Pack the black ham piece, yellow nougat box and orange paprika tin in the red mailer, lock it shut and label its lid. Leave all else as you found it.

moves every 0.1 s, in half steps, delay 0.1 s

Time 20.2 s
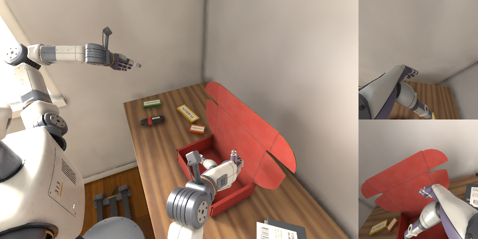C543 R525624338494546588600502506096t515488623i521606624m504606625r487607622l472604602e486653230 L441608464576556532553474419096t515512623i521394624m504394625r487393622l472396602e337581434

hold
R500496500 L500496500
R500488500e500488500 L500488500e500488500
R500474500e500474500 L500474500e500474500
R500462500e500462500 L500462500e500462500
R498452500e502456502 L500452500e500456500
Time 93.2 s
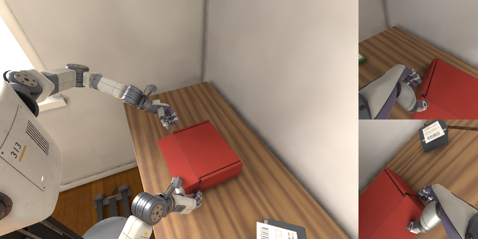C543 R502670336513551585577549459072t515503624i521590626m504590625r488590622l473591608e437655235 L487654406549570448453471417043t515489624i521431625m504430625r488433622l472431609e376611447

R502502502491504491500 L558482493528526501500t500486500m500504501
R504504502491504491500t498507500 L561484487526526501500t500490500i499500500m500501500
R504504502493502491500 L564488480526526501500t500495499i500504499m500503499
R504504502493502491500 L570490476528526501500t500496500i500501500m500501500
R504504502493502491500 L573494471526526501500t500496500i500502500m500501500
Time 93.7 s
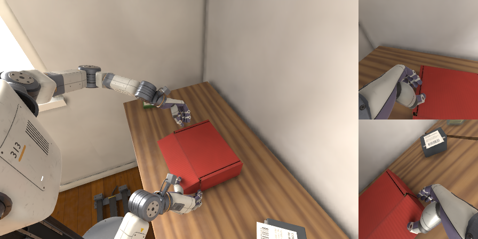C543 R502670335518555582580540455072t515503624i521590626m504590625r488590622l473591608e436656236 L502651403537582457434491425023t515474624i521436625m504436625r488435622l472433609e392611445

R504504502493504491500t498508500 L577496469526526499500t501491498i500503499m500502499
R504502502493504491500 L579498466526524499500t500499500i499500500m500501500e581496468
R504502503491502491500 L584500462526526499500i500498500m500499500e586492463
R504504502491502489500 L590502459528526499500t499503501e587492455
R506506501493502491500t498508501 L590508457528526499500e585492450
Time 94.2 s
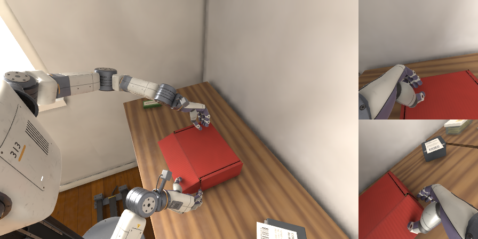C543 R503669336524558578582531452071t515504624i521590626m504590625r488590622l473591608e436656238 L522650394528591470418507443019t515470624i521437625m504436625r488435622l472433609e413611437

R504506502495502491500 L592510459526526499500
R504506502493502491500 L590512461526526499500
R504508503493502491500t498509500 L588514461526526499500
R506508503493502491500 L584518464526526497500
R506508503493502491500 L579522468526526497500
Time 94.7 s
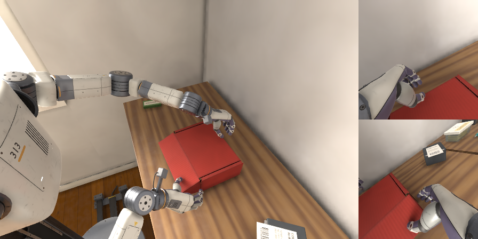C543 R503669336529559575584523450071t516504625i521590626m504590625r488590622l473591608e435657239 L545653384523596487407518468020t515471624i521436625m504435625r488435622l472433609e434608422

R504508502493502493500 L564524476526526497500
R504508502 L548526484526524497500
R504508502496502497500 L527540493518516498500
R504506502493502495500t496508500 L512550497508508499500e509512477
R504506502 L498550498502502500500e499516490
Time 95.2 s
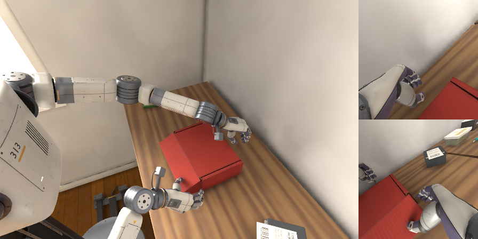C543 R504670336532560573584518449071t517504624i521590626m504590625r488590622l473591608e434657240 L558660380524597502403524491020t515471624i521436625m504435625r488435622l472433609e446607407

R506508503493502495500t495508500 L491538495
R508510503489502493500t495508500 L492522497
R513512505483504492500e512502519
R519514508477506493500t495508500e518502530
R524516511475506495500e521504540 Lt501505501
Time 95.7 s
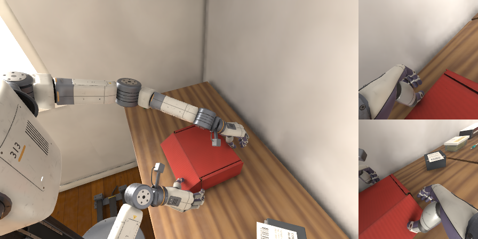C543 R505671336535565567584509447071t516504624i521590626m504590625r488590622l473591608e435658242 L557666379524597502403524492016t514467623i521436625m504435625r488435622l472433609e446609406

R528516513477506497500e521502542 Lt501506501
R529516511482506500500t497509500e523500538 Lt501507501
R534514512488506501500 Lt501508502
R536514512t500510500 Lt501509502
R538510512496502498500t502511501 Lt501509502
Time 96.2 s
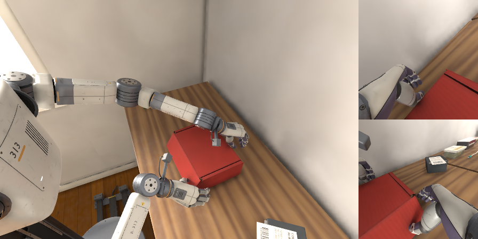C543 R511674339537574556582501443073t510502624i521590626m504590625r488590622l473591608e440658251 L557666379524597502403524492017t515467624i521436625m504435625r488435622l472433609e446609406

R538508512t504512501 Lt501509501
R531504510t506513501
R525502507t509515501 Lt502509501
R523500505t510515502 Lt502510501
R521498506t511515502
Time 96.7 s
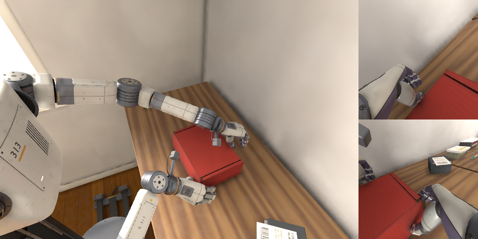C543 R516675341537575555583501444073t508502623i521590626m504590625r488590622l473591608e444657254 L557666379524597502403524492018t515468624i521436625m504435625r488435622l472433609e446609406

R517498504t512515501 Lt502511501
Rt513515501 Lt502511502
Rt514515501 Lt502512502
Rt515514501
Rt515514500
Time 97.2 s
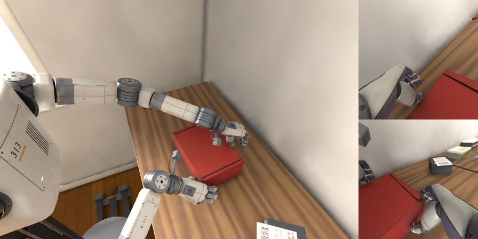C543 R518675341537575555583500444070t510504624i521590626m504590625r488590622l473591608e445657255 L557666380524597502403524492019t514469624i521436625m504435625r488435622l472433609e446609406

Rt516514500 Lt503512501
R508494503t516513500 L497506494t504512501
R501488492t517512500 L502490496
R491478479500504498500t510512500i500496500m500494500r500494500l500494501e498498484 L508470499
R486468469495504495500t503513500i500490500m500488500r500488500l500487501e499498478 L510452501t505511501
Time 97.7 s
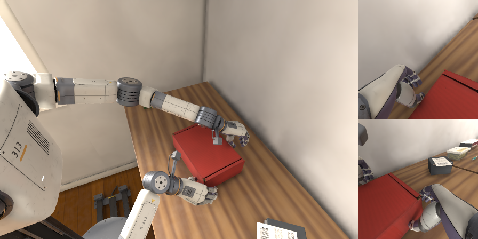C543 R517675340537575555583500444065t517510625i521589626m504589625r488590622l473591608e444657254 L558665380523597502403523492023t515474625i521436625m504435625r488435622l472433609e446608406

R484462466491502491500t496511500i500490500m500488500r500488500l500487500e501496476 L511448505500502500500t503510500i500494500m500494500r500494500l500494500
R488458463485500490500t494508500i500489500m500488500r500488500l500490500 L507454511502510502500t499499499
R495456462478498486500t497501500i500488500m500490500r500493500l500497500 L502464514502520504500t497495499
R505454461474498485500t499502500i501495500m500495500r500495500l500495500 L488470518503530506500
R513456460474500483500i501494500m500496500r500496500 L475472523503534508500
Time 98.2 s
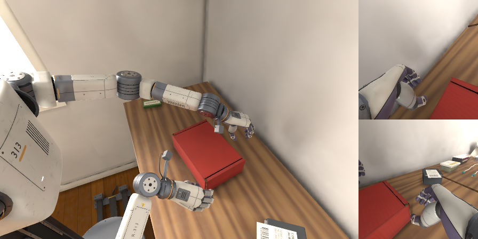C543 R515664330544578545582485445035t515522625i521573626m504572625r488573622l473576609e445656248 L559653382522598501402522502035t516479624i521430625m504430625r488429622l472427609e447602408

R520460461472500483500t500504499i500498499m500499499l500496500 L465472528503536508500
R522468463472500483500t500500499m500499500e530482478 L459474529503536506500
R528474464472502483500t500501500i500499500m500499500e530480478 L457476531505536505500
R532482464474502483500t500499500e526482479 L457478531507538505500
R534490466472502483500 L457480531507538505500
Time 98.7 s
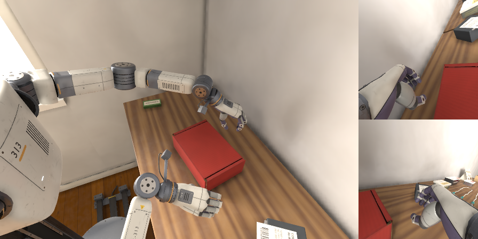C543 R521655319557579524577459452031t515524624i521570625m504570625r488570622l473572609e452652242 L549646389516599499407516534033t515477624i521430625m504429625r488429622l472427609e441598419

R534498468472502483500 L457480531507536505500
R537502469472502483500 L459480531506536503500
R535510470472502485500 L461482529506536503500
R535516470472504485500 L463484529508538503500
R533522470472504485500 L465486528510536503500e491486513
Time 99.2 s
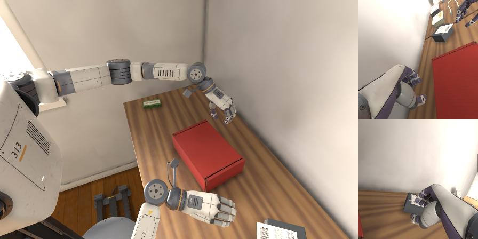C543 R531655310568573504569437464031t515524624i521570626m504569625r488570622l473572609e456648238 L538641397513599500423510563033t515477624i521430625m504429625r488429622l472427609e435597426

R533526470472504485500 L467490526510536503500e495488509
R531528470474504485500 L469492524510536503500e499486506
R527532473474504487500 L472494521510534503500e500492502
R523530475476504489500 L478494521508530503500e504494498
R518526480481504490500 L484498514506524503500e504490498
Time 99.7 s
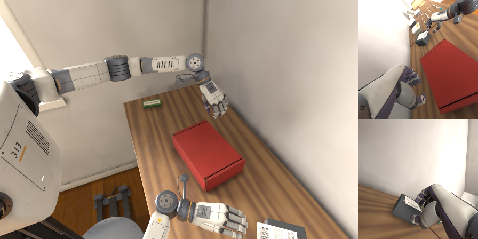C543 R539662301577562484559422479031t515524624i521570626m504569625r488570622l473572609e458646236 L530639404512599506447502585033t515477624i521430625m504429625r488429622l472427609e433594429

R514522484487502493500 L489498509506516501500e502492500
R507512491 L495498505504508500500
hold
R500500500500500500500
R500500500
hold
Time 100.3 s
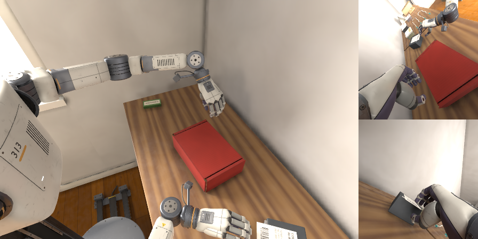C543 R542665298579558478555418485031t515524624i521570626m504569625r488570622l473572609e459646235 L528638406512599508456498590033t515477624i521430625m504429625r488429622l472427609e434593429

L500500500
R504500500t500503500i500497500m500497500r500497500l500497500
R519500494m500499500
R539500489m500498500
R549500486t500503499i500497499
R547502488t500503500i500494500m500495500r500495500l500495500e521486504
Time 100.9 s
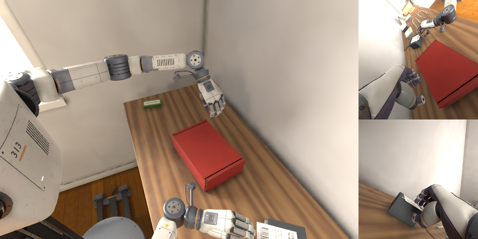C543 R546665297579557478555418485026t515527624i521567626m504568625r488567622l473569609e460645236 L528638406512599508456498590033t515477624i521430625m504429625r488429622l472427609e434593429

R541500489e520486502
R533500490t500502501m500495500r500495500l500495500
R517500494t500503501i500494500m500495500r500495500l500495500
Rt500503500i500494500m500495500r500495500l500495500
Rt500505500i500494500m500495500r500495500l500494500
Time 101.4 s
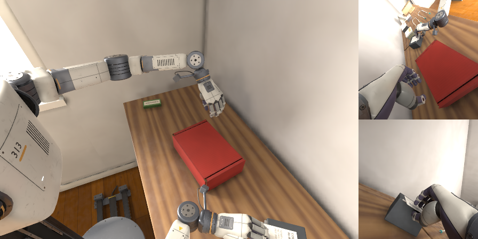C543 R555665294579557478555418485016t515530624i521560626m504562625r488561622l473563609e464642236 L528638406512599508456498590033t515477624i521430625m504429625r488429622l472427609e434593429

Rt499505500i500494500m500495500r500495500l500494500
Ri500494500m500495500r500495500l500494500
Rt500505500m500495500r500495500l500495500
Rt500502500m500499500r500493500l500494500
Rt501508498i499495498m500499499
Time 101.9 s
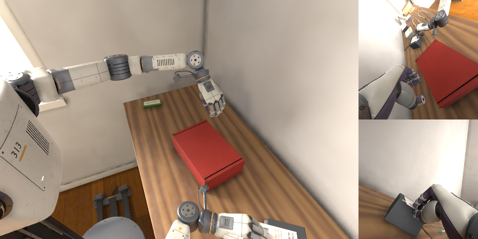C543 R555665294579557478555418485004t515535625i522553627m504554626r488554622l472554610e464642236 L528638406512599508456498590033t515477624i521430625m504429625r488429622l472427609e434593429

R502500500t501513495i499492496m501498498
R500486502t502516494i499491496r500497499
R496472502t502514495r500496498
R492462503i499490497m500496499r501495497l500499500
R488456503t501510497r501496498
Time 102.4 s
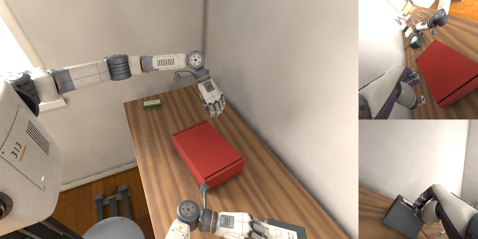C543 R555662294579557478555418485000t515540623i521552625m505553624r487550622l472550610e464642236 L528638406512599508456498590033t515477624i521430625m504429625r488429622l472427609e434593429

R486444504i499490496
R483436506r500501500
R480434515e512490499
R475438529e515492510
R472454554504492498500e513500523
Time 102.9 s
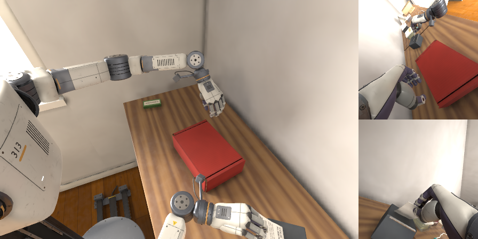C543 R551648296579558478556418485000t515540624i522550625m504553625r488547620l472549610e465640233 L528638406512599508456498590033t515477624i521430625m504429625r488429622l472427609e434593429

R471472576507484495500e506508532
R470482586509478493500e502512534
R468486588507476493500e502510534
R468490584507476495500e504510534
R468490586505476495500e504508534
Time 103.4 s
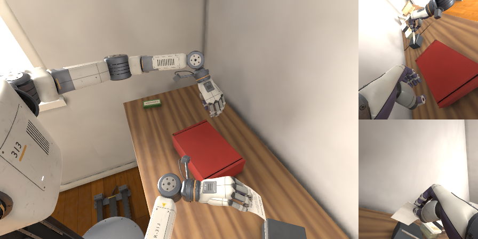C543 R543639316583555493554417488000t515540624i522550625m504553625r488547620l472549610e467641241 L528638406512599508456498590033t515477624i521430625m504429625r488429622l472427609e434593429

R468490586503474496500e504506534
R466492587502474496500e506502532
R466494587500472498500
R468494584498470498500
R468494584498470498500t502510496i499492497m500496497r500501500
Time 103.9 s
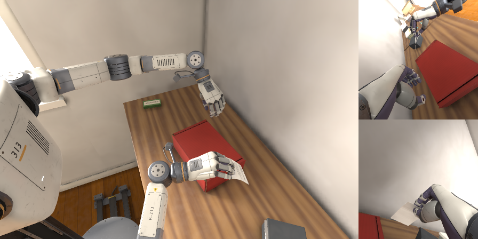C543 R534637339584552514553415498000t515540624i522550625m504553625r488547620l472549610e469643250 L528638406512599508456498590033t515477624i521430625m504429625r488429622l472427609e434593429

R468494586496470498500e514494533
R470494588492472501500e518488536
R472494588490472503500e517488542
R472494586493474505500e515488544
R475494580493478505500
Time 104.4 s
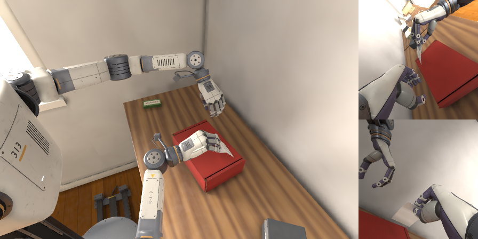C543 R526635363578554532551416517000t515540623i522550626m504552624r488548620l472549610e472641260 L528638406512599508456498590033t515477624i521430625m504429625r488429622l472427609e434593429

R482492565494484503500 L500500500
R487496544494488503500
R492498521
hold
hold
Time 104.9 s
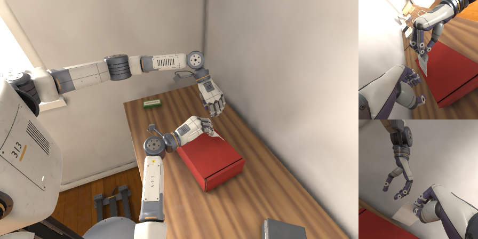C543 R521634378572558539551418528000t515540623i522550626m504552624r488548620l472549610e474639269 L528638406512599508456498590033t515477624i521430625m504429625r488429622l472427609e434593429

hold
R500500500
hold
R500502500 L500502498
R500518500 L502510482498500504500
R498534498 L506518465497498506500
R489542493e489510491 L508524453497496508500
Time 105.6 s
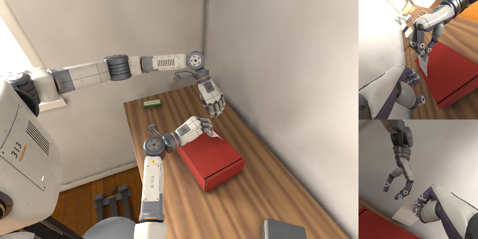C543 R521636378572558539551418528000t515540623i522550626m504552624r488548620l472549610e473640269 L528639405511599507456498590033t515477624i521430625m504429625r488429622l472427609e434593428

R480538488 L508528451497496508500
R474538485 L506530449495496509500
R472538485 L506530447495496509500
R474538487 L506530451495496509500
R478538488 L507532457497498506500
